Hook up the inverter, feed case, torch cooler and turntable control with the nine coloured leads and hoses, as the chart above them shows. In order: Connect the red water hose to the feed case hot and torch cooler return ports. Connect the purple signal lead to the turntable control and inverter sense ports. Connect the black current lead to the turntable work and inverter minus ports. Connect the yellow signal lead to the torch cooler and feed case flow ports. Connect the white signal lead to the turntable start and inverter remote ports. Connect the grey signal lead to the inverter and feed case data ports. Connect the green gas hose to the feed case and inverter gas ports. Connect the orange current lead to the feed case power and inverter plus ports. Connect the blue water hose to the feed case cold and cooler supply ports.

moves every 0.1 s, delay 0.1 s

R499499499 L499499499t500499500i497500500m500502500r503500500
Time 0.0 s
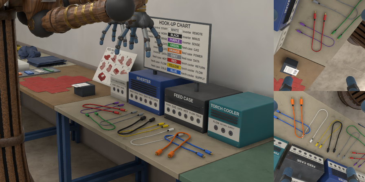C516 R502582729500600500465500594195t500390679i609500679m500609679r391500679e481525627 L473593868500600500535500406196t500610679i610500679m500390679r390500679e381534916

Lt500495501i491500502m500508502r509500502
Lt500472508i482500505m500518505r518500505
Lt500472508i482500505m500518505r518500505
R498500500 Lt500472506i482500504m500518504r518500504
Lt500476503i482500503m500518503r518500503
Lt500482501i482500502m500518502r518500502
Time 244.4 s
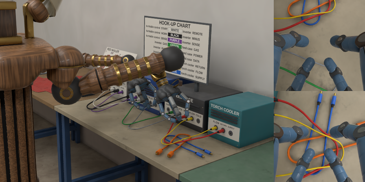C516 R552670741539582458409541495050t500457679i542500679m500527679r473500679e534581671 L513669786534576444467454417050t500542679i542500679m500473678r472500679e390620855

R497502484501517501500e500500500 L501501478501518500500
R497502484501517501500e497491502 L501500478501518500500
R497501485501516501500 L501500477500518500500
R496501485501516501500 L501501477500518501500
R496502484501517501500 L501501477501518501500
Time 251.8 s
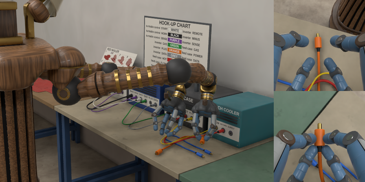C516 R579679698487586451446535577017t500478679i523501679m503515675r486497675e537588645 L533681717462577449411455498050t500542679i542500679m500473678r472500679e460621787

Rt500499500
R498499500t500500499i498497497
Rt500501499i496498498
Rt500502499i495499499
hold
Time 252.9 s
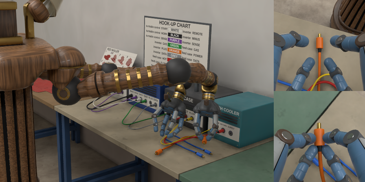C516 R579679698488586451446536576018t500477679i523499679m504515675r486497675e537588645 L531684715463577449411455498050t500542679i542500679m500473678r472500679e459625788

L491532491500499500500
L495528496
L497520500
L498510500500500500500
L499502500
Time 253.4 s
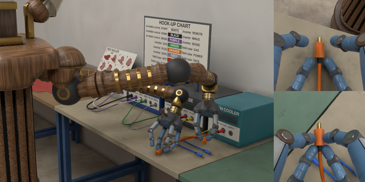C516 R579680698488586451446536576018t500477679i523499679m504515675r486497675e537588645 L528699711463577448411455497049t500542679i542500679m501474678r474501678e458632787

Lm498497502r498498502
Lm496496503r496497503
Lt500488500i493500501m497507500r507497500
Lt500490502m498513494r513498494
Lt500489502i493500501m498514493r514497493
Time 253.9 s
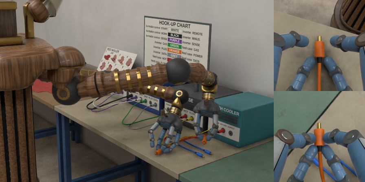C516 R579680698488586451446536576018t500477679i523499679m504515675r486497675e537588645 L529699711462577449411455497040t500537679i539500679m500477679r477500679e459632787

Lt500488499i493500501m499510494r511499494
Li493500501m497508496r508497496
Li492500500m495507497
Li490500498m495506497r507496496
hold
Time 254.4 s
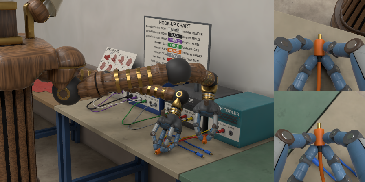C516 R579679698488586451446536576018t500477679i523499679m504515675r486497675e537588645 L528699711462577449411455497020t500523679i529500680m502484675r483502675e458632787

hold
L498499500
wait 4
L498498501
hold
hold
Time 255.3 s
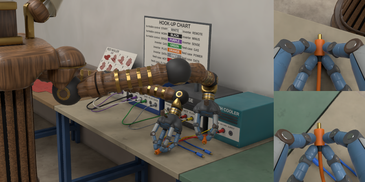C516 R579680698488586451446536576018t500477679i523499679m504515675r486497675e537588645 L528699711462577449411455497019t500522679i523500679m502484675r483502675e458632787

L498499500
hold
Lt500497500i497500500m498508499r507498499
Lm498513493r513498493
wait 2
Lt500498500m495509494r510495494
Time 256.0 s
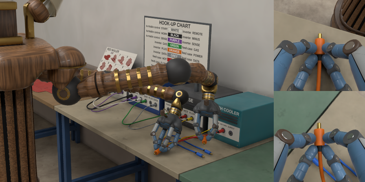C516 R579680698488586451446536576018t500477679i523499679m504515675r486497675e537588645 L528699711462577448411455497015t500521679i520500679m504486675r486504675e458632787

Lt500497500m495509495
Lt500496499i498500500
hold
hold
hold
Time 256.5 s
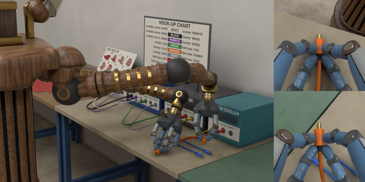C516 R579680698488586451446536576018t500477679i523499679m504515675r486497675e537588645 L528699711462577448411455497014t500520680i520500679m504486675r486504675e458632787

R497493498 L499491501
R495487496501500500500 L499481502
R494481494 L499471503
R493477492 L499464504
R492471490500499500500 L498455505
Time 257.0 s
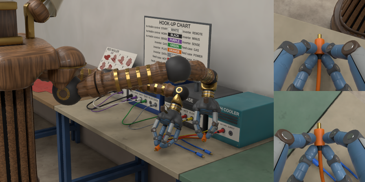C516 R577674696488587452446535577018t500477679i523499679m504515675r486497675e535583641 L529690712463577448411455497014t500520680i520500680m504486675r486504675e458627790

R492465488 L497449505
R490462487500498501500 L495447504
R489461487500497501500 L494447504
R490460487499496500500 L492446506500499500500e500471506
R490460488499495500500 L490448508501498499500
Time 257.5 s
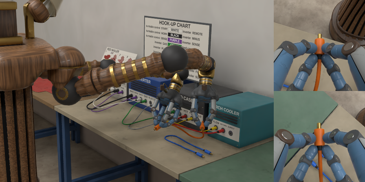C516 R573655689490587452443535574018t500477679i523499679m504515675r486497675e530569632 L527663714463577449411455497014t500520680i520500680m504486675r486504675e458613795

R490464491499492501500 L487451511503494498500
R491470494499489501500 L486456514506490497500
R494481498499487500500 L486468516507487496500
R496491502498486500500 L486481516508485496500
R497496504498486500500 L487490515508484497500
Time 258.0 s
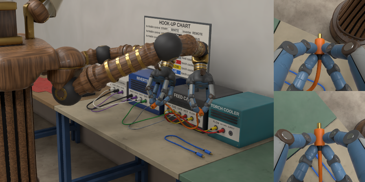C516 R570640685500586449429536561018t500477679i523499679m504515675r486497675e525560628 L521641721476584451410462477015t500520680i520500680m504486675r486503675e448598810

R496496505499486500500 L488494514508484497500t500500499i500500499
R495495505499486500500 L488495514508484498500t500500498
R493495505499486500500 L488495514507484499500i500500498
R493496506499486499500e501500499 L489495514505484499500t500499498
R492496507499486499500 L491495515504483499500i499499499
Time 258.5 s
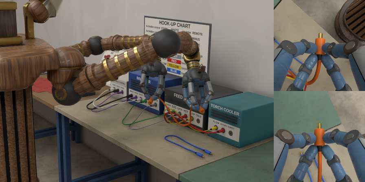C516 R568639688514585449416537539018t500477679i523499679m504515675r486497675e523557627 L516639729493591459421470446016t500521678i520500678m504486675r486503675e438588822

R491496508499486500500 L492495515503482500500t500497499i498499500
R491496508499486500500 L492496514502482500500
R491496507500486499500e502507496 L493495513501482500500
R491495506500486499500e506515492 L493495512500482500500
R491496506499486499500t500501500i498501500e504511494 L493495512500482500500
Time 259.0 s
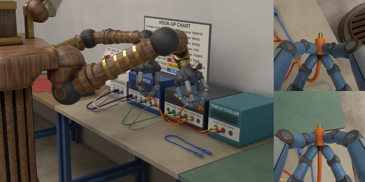C516 R565637692528584453409539514018t500477679i523499679m504515675r486497675e523558624 L513637737507593463444473422015t500520678i520500679m504486675r486503675e427580829

R492496507499486499500t500502500i497502500 L493496513500482500500
R491496508499486499500t500504500i496502499 L493496513500482500500
R491495508500486499500i495501499 L493495513500482500500
R491495506500486499500t500504499i494500498 L493495512500482500500
R491495506499486499500i493499497e503510493 L494495512501482499500e486490507
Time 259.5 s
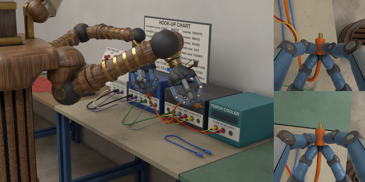C516 R562635696541582461409540489017t500478680i523501680m504515675r486497675e521557621 L511635744519593467474473407015t500520678i520500679m504486675r486503675e417572834

R490496508499486499500e508519493 L494496511501482499500e490498506
R490497509500486500500e505515493 L495496511500482500500e492498505
R490496508500486499500e501505494 L496496510500482500500e494500503
R489496508499486499500 L496495509501482500500e497502503
R488496510499485499500 L496496509501482500500e497498501
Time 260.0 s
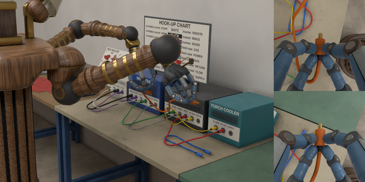C516 R557633701552581473416542465016t500479680i523501680m503515675r486497675e522562617 L509633749529593476507473404015t500520678i520500679m504486675r486503675e412571837

R488495510500486499500 L497496508500482500500e498499501
R488496509500486499500 L498496507500482499500e499505503
R489496510500486499500 L498496507500483498500e498502502
R489496510500485499500e504514493 L497496508500483497500e497503503
R488496510500485499500e509524492 L497495507499483496500e498507505
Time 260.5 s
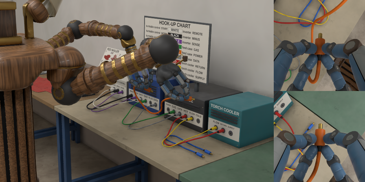C516 R552632707559580487430543443016t500479680i523501680m503515675r486497675e522563613 L509631754537592487538472412015t500520678i520500679m504486675r486503675e410571838

R489496510500486499500e506520492 L497497507499483494500e496503504
R490496510500486499500 L497497507500483493500e494495501
R489496510500486499500 L496496506500483493500e498500501
R488495510501486499500 L496496505500484492500e502507502
R489496510501486499500 L497497505501484492500e503504501
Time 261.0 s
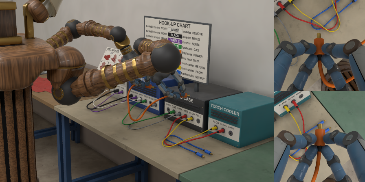C516 R547630713562579503448544426016t500479680i523501680m503515675r486497675e522569608 L509629758550587499560464429015t500520678i520498679m503486675r486504675e408572840

R490496511501485499500 L497497505502484492500e503496498
R490496510501485499500 L497497505502484492500e508501496
R490496510501486499500 L497497505502484491500e512509496
R490496510500486499500 L497498505503485492500e514504493
R490496511500486499500 L497498505504485492500t500500501i499503500
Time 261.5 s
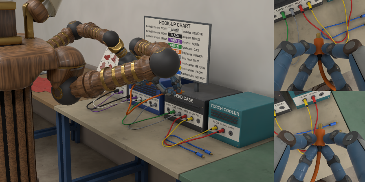C516 R542628719560577520471545416016t500479680i523501680m503515675r486497675e521573603 L508628762561577518573455448015t500520678i521498679m503486675r486504675e413573838

R490495511501485499500 L498497504505484492500t500500502i498505500
R490496510501485499500 L497497504505484492500t500499502i497507499
R491496509501486499500 L498497504505485492500t500498501i496507499
R491496509501488499500 L498498504505486493500t500497500i495506498
R494497507501492500500 L498498502503491496500t500497498i495502498
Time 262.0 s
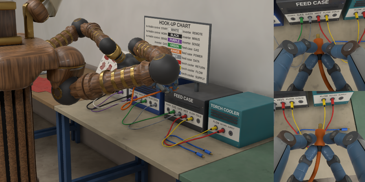C516 R537627726554576536495546411016t500479680i523501680m503515675r486497675e521578599 L508627765563566542578447467014t500520681i520504679m503486675r486505675e421566828

R497499503501497500500
hold
hold
hold
hold
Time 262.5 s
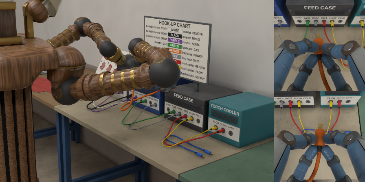C516 R536626727553575539499547412016t500479680i523501680m503515675r486497675e521579598 L508626765562564546578446470014t500519680i519504679m503486675r486505675e423566827

hold
R497499500
L498499501
R498498500
hold
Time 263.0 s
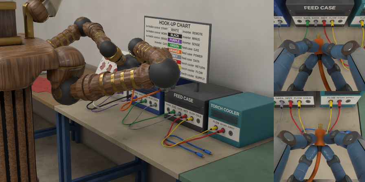C516 R536626727553575539499547412016t500479680i523501680m503515675r486497675e521579598 L508626766562564546578446470014t500519680i519504679m503486675r486505675e423566827

hold
hold
R496503518499499500500 L496504518
R494508537 L494508536500501500500
R492510549 L493511548
R491510551 L492511550
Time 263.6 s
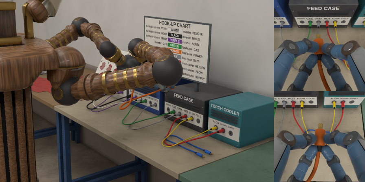C516 R535629737552576539499546411016t500479680i523501680m503515675r486497675e527577613 L507629775562564546578446470014t500519680i519504679m503486675r486505675e413569836

R491511549 L492511548
R492511547 L492511546
R492512546 L492512546
R492513547 L493512547
R493513549 L494513548
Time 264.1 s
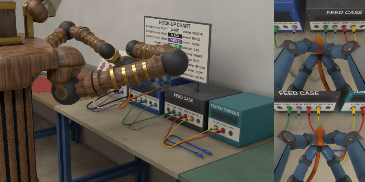C516 R532636764553576539499546411016t500479680i523501680m503515675r486497675e534578643 L504636802562564546578446469014t500519680i519504679m503486675r486505675e391575849

R493514549500499500500 L494515548e462514516
R493515547 L494515547500501500500e464514513
R493516546 L494515545e466516512
R494517546501499499500 L494518544e470518510
R495519545 L496519544500501500500e473518508
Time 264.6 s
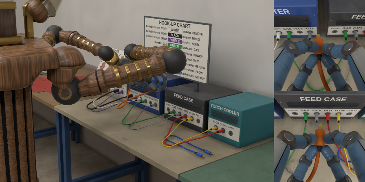C516 R529645791552576538499545411016t500479680i523501680m503515675r486497675e534583671 L501645828562564545578446469014t500519680i519504679m503486675r486505675e372583856

R496522543501498500500 L497523543e477519507
R497526541 L499526540499501500500
R500533534501498500500 L502533531499502501500
R502539527501498500500 L505539523499503501500
R505544521501498500500 L509543517e506529503
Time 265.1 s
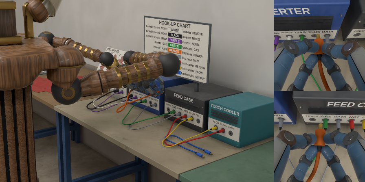C516 R528660813551576539501545411016t500479680i523501680m503515675r486497675e531595691 L501660849562566542578447468014t500519680i519504679m503486675r486505675e364595859

R507545517501498500500 L510544513500502501500e510529502
R508543513 L510542510500502501500e512530501
R508539510 L510537508e510528501
R507531507500499501500 L508529506500501500500
R506522503 L506522503
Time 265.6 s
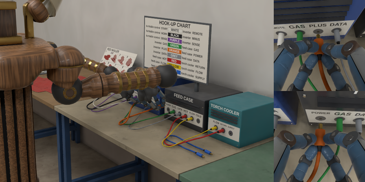C516 R532683822551576540503545411016t500479680i523501680m503515675r486497675e529608698 L507683857562567540578448466014t500519680i519504679m503486675r486505675e368608860

R504511500501499500500 L503511499
L501502498
hold
hold
hold
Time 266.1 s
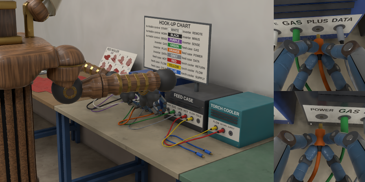C516 R533688823550576541503545411016t500479680i523501680m503515675r486497675e529610697 L508687857563567540578447466014t500519680i519504679m503486675r486505675e368611860

hold
L500499498
R501499498 L501499498
hold
hold
hold
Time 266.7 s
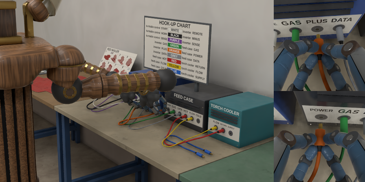C516 R533688823550576541503545411016t500479680i523501680m503515675r486497675e529610697 L509688857563567540578447466014t500519680i519504679m503486675r486505675e369611860

R502497501 L503496501
R505496502501500500500 L506494504
R506497502 L506495504500499500500
R505498502 L503497502
R503498502500500500500 L502498501
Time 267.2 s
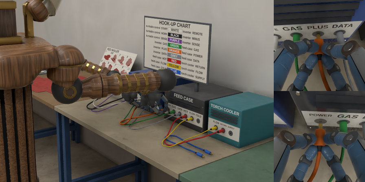C516 R536687824550576541503546411016t500479680i523501680m503515675r486497675e529610698 L511686859562567540578447467014t500519680i519504679m503486675r486505675e371611859

R502499501 L502499501
R502499501 L502500500
R503499500 L502501500
R502499500
R502499500
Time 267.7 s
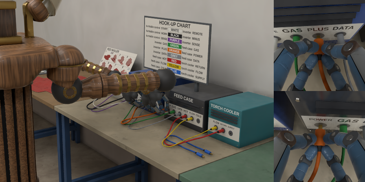C516 R537687826550576541503546411016t500479680i522502680m503515675r486497675e529610698 L512687860562567540578447467014t500519680i519505679m503486675r486504675e371611859

Lt500501499i501493499
Li502489499
Lt500502498i502488499
Li501490499
Lt500500499i500501500
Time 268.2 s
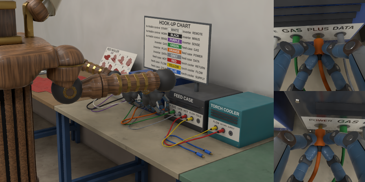C516 R537687826550576541503546411016t500479679i522502680m503515675r486497675e529610698 L512687860562567540578447467015t500521678i521492678m503486675r486505675e371611859

R503499501500501501500 L502499501498500503500t500499501i499506501
R506498503499501502500 L504499502496499507500
R510496506 L505497502495498509500
R512493507 L506497503495498508500i499503500
R514491508 L508496506496499505500t500498501i498505500
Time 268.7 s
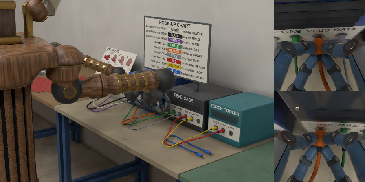C516 R539686827548578539501544410017t500480679i521503679m501517676r484499676e528610700 L513687860554576537584454472015t500521679i521497679m503486675r486504675e378604858

R516492509t500495500i503494500 L510493509t500497500i497507499e515492496
R514494507t500496500i507493501 L513492510t500497500i496509499
R511496504i506498502 L514492511t500497499i496507498
R505500500i502502500 L511494510i499500499
R500505496i500505501 L507497507t500502499i502495500
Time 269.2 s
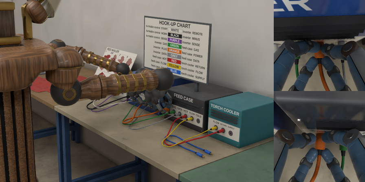C516 R540685828548578539501544410025t500477678i523498679m497521678r480502678e527610701 L515685862551579534586456473018t500517679i517507678m496480678r479499677e381601857

R497506495504501495500 L502501502
R496504495506501492500 L497505498502500498500
R497501496504500494500 L495506497504500495500
L495504496506500492500
R500498498501500499500 L496502496505500494500t500500501i500497501
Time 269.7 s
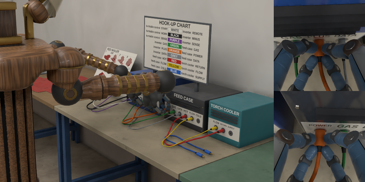C516 R539687827554572543504549413018t500477678i523502679m503515675r486496675e529612699 L514687861556574538583452471016t500520678i521502679m502485675r485504675e377605858

Lt500500502i499495501m496510495r509494495
L499499498t500499501i497494500m495509495
Lt500498501i495495499
Lt500510500i507498500m500493500r493500500
Ri499498499 Lt500510499i507501500
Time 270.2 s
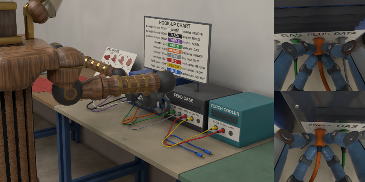C516 R539687827554572543504549413018t500477678i523502679m503515675r486496675e529612699 L514687861557572539582451470017t500521680i520496680m503485675r486505674e376606859

Lt500510498i507504500m500493500r493499500
Lt500511498i507503500m500493500r493499500
Lt500513499i507502500m498492502r491497502
Lt500512500i507501499m498495503r495497503
Ri499499500 Lt500506501i507501499m498498503r499497503
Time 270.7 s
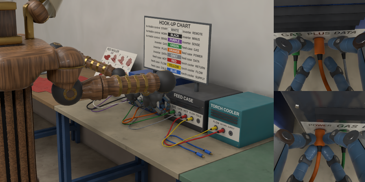C516 R539687827554572543504549413018t500477678i523500679m503515675r486496675e529612699 L514687861557572539582451470045t500541678i531499679m502476676r474502676e376606859

Li508501499m498499503r502498502
Li509501500r501499502
hold
hold
Rt500488499i507500500m500507500r493500500
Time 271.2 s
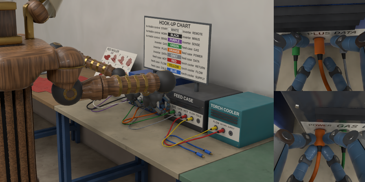C516 R539687827554572543504549413018t500477678i522500679m503515675r486496675e529612699 L514687861557572539582451470047t500543679i541500679m500476678r475501679e376606859

hold
Rt500486500i507500500m500507500r493500500
Rt500489501i507500499m500507500r493500500
Ri508500499m499508501r492502500
Ri509500500m498505503r494503503
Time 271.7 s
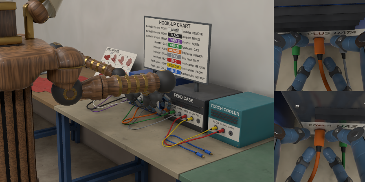C516 R539687827555572543504549413044t500459679i532500678m503523674r477496675e529612699 L514687861557572539582451470047t500543679i542500679m500476678r475501679e376606859

R499500498i510500501m498502503r498503503
Rm498499502r502502502
Rm499500502r502501501
Ri502500500m499501502r501501501
R500499499
hold
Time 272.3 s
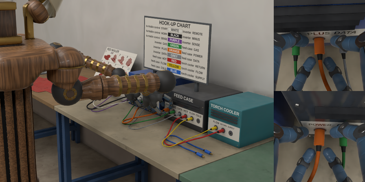C516 R539687827555572543504549413047t500458679i542500679m501524678r475500678e529612699 L514687861557572539582451470047t500543679i542500679m500476678r475501679e376606859

R500498498 L500498498
R500492495500501500500e500494500 L499491496
R501486491 L499484493
R504482484500503501500 L500478486500503500500
R507481475499505502500 L503476477499507500500
R512480465498507502500 L507476467499510500500
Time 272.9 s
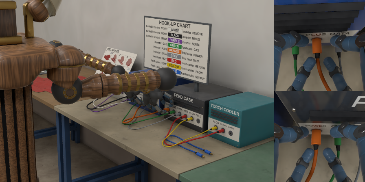C516 R540682823555572541501549413047t500458679i542500679m500524678r468496682e530607694 L514680857559572537581451468048t500543679i542500679m500475678r475501679e375600858

R517480457498509502500 L511479458500513501500e511482496
R520484455498510503500 L514483455500514501500
R521488454498511503500 L515487455499515501500
R521489455498511502500r501500500 L515491455499516501500
R521490455498511503500 L515492454499516501500
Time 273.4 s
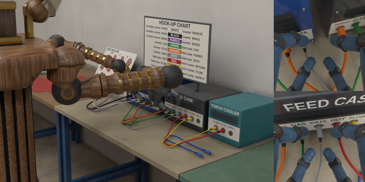C516 R550674799558576530484547413047t500458679i542500679m500524678r475500679e536601677 L521671834565573521571452449048t500543679i542500679m500475678r475501679e382593856

R522491454498511503500 L515493453499516501500e522493493
R522492454499511503500 L516495453500516501500e525490491
R522493454499511503500 L517496453500516501500e526495491
R522493454498511503500 L517497453499515501500e526498491
R521494456498511503500 L518498454499515501500
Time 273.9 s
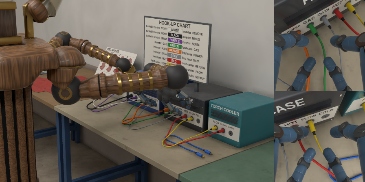C516 R562670774559579517464544417047t500458679i542500679m500524678r475500679e538598659 L530669808567575501554453430048t500543679i542500679m500475678r475501679e394589852

R521494457499511503500 L518498454500516501500
R521495456499511503500 L518499452500516501500
R520495456499511503500 L519499452500516501500
R520495457499511503500 L519500452500516501500
R520495458499511503500 L519500453500515501500
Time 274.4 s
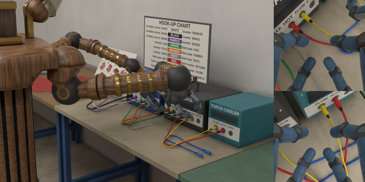C516 R573667750556583504446540426047t500458679i542500679m500524678r475500679e538596642 L540669781562576482532454417048t500543679i542500679m500475678r475501679e410589844

R519496458500511503500 L519500452500515501500
R519496458500511503500 L520501452500516501500
R519496458500510502500 L520502452500516500500
R519496459500510502500 L520502452500515500500
R519496459500511503500 L520503452501515500500
